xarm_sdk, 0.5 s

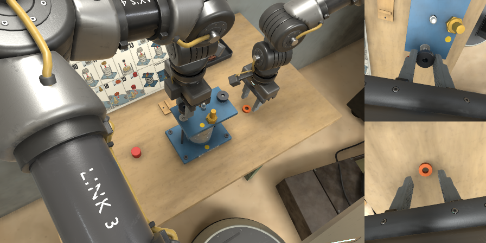R 485 -192 51, 0 0 -100, 100 0 0, 44. L 480 56 213, 0 0 -100, -100 -1 0, 29. Camera 200 243 739, 41 -27 -87, -50 -87 3
right.set_servo_cartesian([485.0, -191.5, 50.6, -179.8, -0.2, 90.0])
right.set_gripper_position(342)
left.set_servo_cartesian([479.9, 56.2, 212.6, -179.8, 0.1, -89.7])
left.set_gripper_position(223)

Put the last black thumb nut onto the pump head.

right.set_servo_cartesian([485.4, -190.1, 47.7, -179.9, -0.2, 90.1])
left.set_servo_cartesian([480.3, 57.6, 199.5, -179.9, -0.1, -89.7])
left.set_gripper_position(143)
